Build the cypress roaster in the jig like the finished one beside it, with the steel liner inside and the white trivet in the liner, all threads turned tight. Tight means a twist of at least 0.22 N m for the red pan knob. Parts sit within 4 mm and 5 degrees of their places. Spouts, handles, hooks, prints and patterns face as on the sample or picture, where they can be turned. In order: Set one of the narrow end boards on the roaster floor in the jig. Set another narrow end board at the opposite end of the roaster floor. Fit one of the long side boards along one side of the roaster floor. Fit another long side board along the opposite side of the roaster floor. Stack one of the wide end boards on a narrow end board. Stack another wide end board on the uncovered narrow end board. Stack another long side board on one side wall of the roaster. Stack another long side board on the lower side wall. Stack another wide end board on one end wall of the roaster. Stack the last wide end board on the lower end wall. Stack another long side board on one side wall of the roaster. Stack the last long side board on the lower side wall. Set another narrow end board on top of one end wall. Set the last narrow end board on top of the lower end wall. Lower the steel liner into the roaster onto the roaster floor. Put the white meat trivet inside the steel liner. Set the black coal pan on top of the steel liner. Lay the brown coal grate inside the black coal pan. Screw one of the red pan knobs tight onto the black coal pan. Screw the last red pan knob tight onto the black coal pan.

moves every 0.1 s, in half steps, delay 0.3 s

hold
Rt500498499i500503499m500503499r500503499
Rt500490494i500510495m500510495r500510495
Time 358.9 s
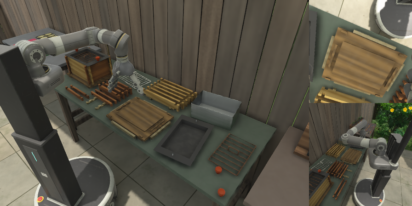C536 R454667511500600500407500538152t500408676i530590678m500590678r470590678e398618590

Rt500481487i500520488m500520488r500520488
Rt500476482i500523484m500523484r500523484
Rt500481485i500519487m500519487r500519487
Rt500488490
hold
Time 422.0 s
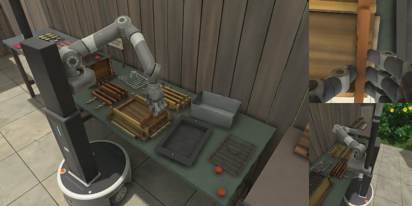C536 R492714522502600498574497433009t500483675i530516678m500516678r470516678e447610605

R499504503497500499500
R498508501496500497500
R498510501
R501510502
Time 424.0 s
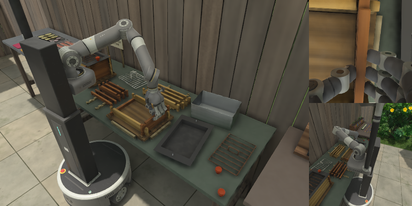C536 R492723523504600496574495433009t500483675i530516678m500515678r470515678e448615606

hold
Rt500513495i500492497m500492497r500492497
Rt500501500i500499500m500499500r500499500
Rt500499500i500501500m500501500r500501500
R500502500t500498500i500503500m500503500r500503500
Rt500497500i500504500m500504500r500504500
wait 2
Rt500498500
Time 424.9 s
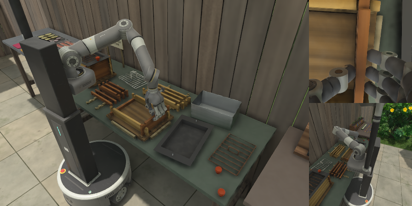C536 R492724523504600496574495433017t500479676i530519678m500519678r470519678e448615606

Rr500501500
Rm500501500
Rt500499500
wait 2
R500480500
R498462501500498500500
R495460507500490500500e487474509
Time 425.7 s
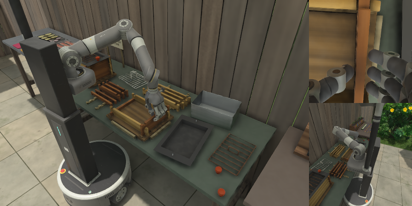C536 R492724523504600496574495433021t500477676i530521678m500521678r470521678e448615606

R488468517500482500500
R474478542501472502500
R458486564501466502500
R446494579499468503500e443464556
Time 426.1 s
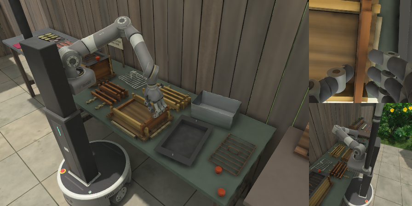C536 R490715526505600497581494441021t500477676i530521678m500521678r470521678e445609608

R440500586499472503500e436472564
R440506590501476502500e432474561
R440506590501476502500e428474557
R439508589501472502500e426476553
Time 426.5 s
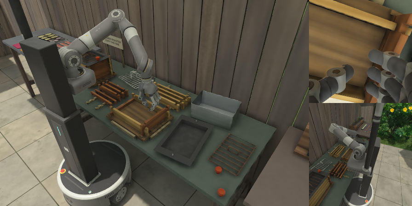C536 R478714543504600498592495462021t500477676i530521678m500521678r470521678e433601619

R441508588501470502500
R439508589501472502500
R439508589501474502500
R439508589501474502500e412486538
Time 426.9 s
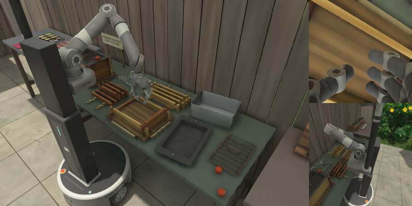C536 R467716561504600498598495479021t500477676i530521678m500521678r470521678e416595631

R441510588500472504500e411490536
R441510588500472504500e409488528
R439508589501472502500e407486520
R438508587501468502500e404484515
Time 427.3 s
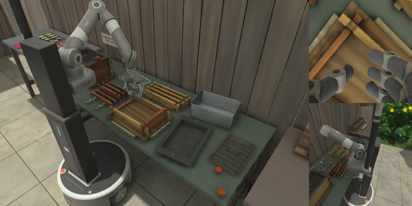C536 R452718583503600499600497503021t500477676i530521678m500521678r470521678e396592640

R438508587501466502500e407486506
R439508584501466502500e411488500
R443508582502464504500e420488498
R447508573501464502500e429488493
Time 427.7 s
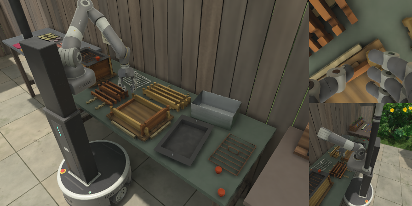C536 R438720602502600499596498527021t500477676i530521678m500521678r470521678e374589643

R451508567501464502500e437490491
R447508569501466502500e436494489
R444510575501470502500e432498489
R442516576501470502500e437504491
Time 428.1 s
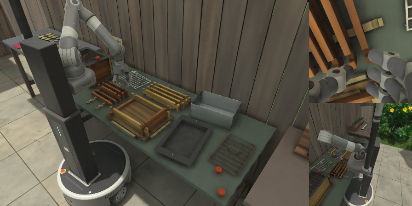C536 R426722618501600500585499552021t500477676i530521678m500521678r470521678e358587642

R446520567501470502500
R464524545501476502500
R483524524501482502500
R494516510500490500500
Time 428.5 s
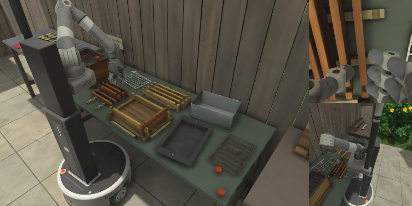C536 R415725632501600500573499568021t500477676i530521678m500521678r470521678e344588640

hold
hold
hold
R502514499
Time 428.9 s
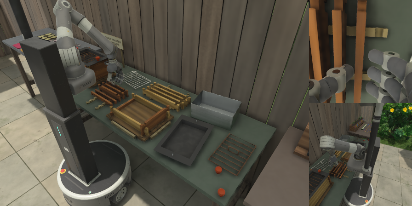C536 R413728636501600500567500575021t500477676i530521678m500521678r470521678e342590641

R499530498
R499534498
R502530499
R500518500
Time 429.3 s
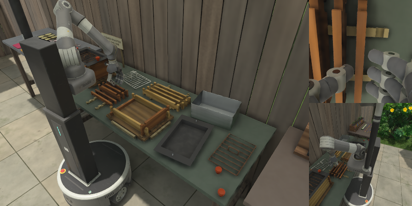C536 R413732635500600500567500574021t500477676i530521678m500521678r470521678e344592643

hold
hold
hold
R500500500t500505500i500495500m500494500r500494500
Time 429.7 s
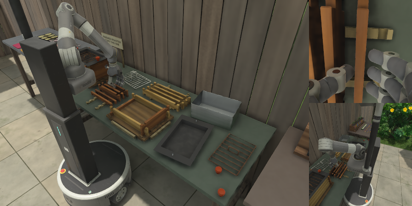C536 R413736635500600500567500574021t500477676i530521678m500521678r470521678e345595645

hold
Rt500505500i500495500m500494500r500494500
Rt500501500i500494500m500494500r500494500
Rt500501499i500499499m500499499r500499499
Rt500512495i500495497m500495497r500494497
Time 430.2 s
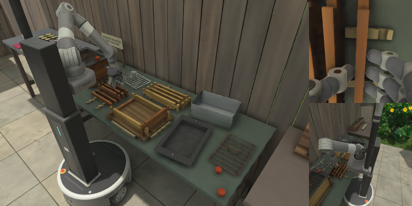C536 R413736635500600500567500574014t500480676i530517678m500517678r470517679e345595645

Rt500523490i500491496m500490496r500490496
Rt500529485i500486494m500486494r500485494
Rt500527486m500485494
Rt500526487
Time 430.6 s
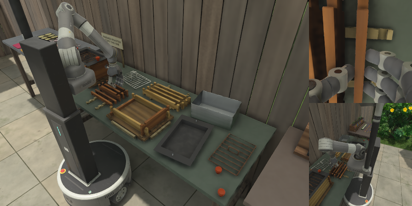C536 R413736635500600500567500574010t500482676i530515678m500515678r470515678e345595645

hold
hold
R500484500e495492494
R500468500e490480485
R501458497500502500500
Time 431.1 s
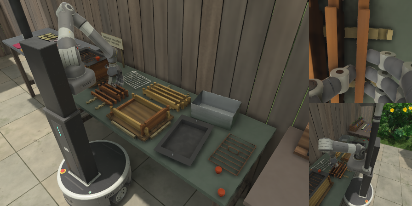C536 R413736635501600500567500574009t500483675i530515678m500515678r470515678e345595645

R505452493500506500500
R522438482498512501500
R539428467498520501500e516456474
R554434452501526502500e531464482
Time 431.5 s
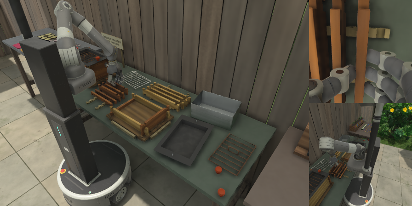C536 R413729635501600500568499574009t500483675i530515678m500515678r470515678e343589641

R567446442500528500500e549476491
R573452436500528500500e557482498
R573454436500526500500
R571458437498526501500
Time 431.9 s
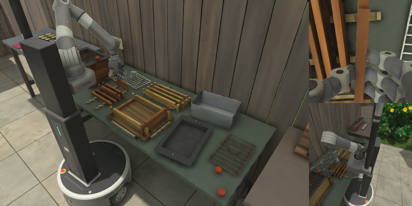C536 R422714627500600500579500562009t500483675i530515678m500515678r470515678e350580636

R567466442498524501500
R551490459499518498500
R529510477499514498500
R511512490
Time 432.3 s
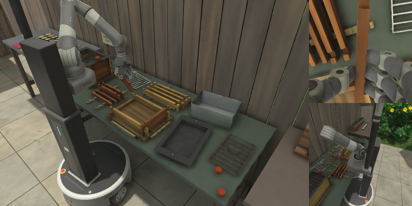C536 R438705613499600501590500544009t500483675i530515678m500515678r470515678e364577635

hold
hold
hold
B499500500
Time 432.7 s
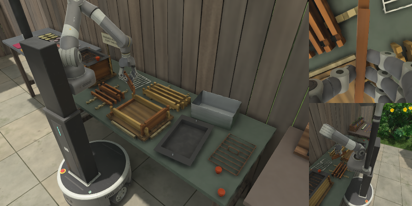C536 R444706608500600500593500537009t500483675i530515678m500515678r470515678e369579637

B491500500
B476500500
B461500503
B453500505
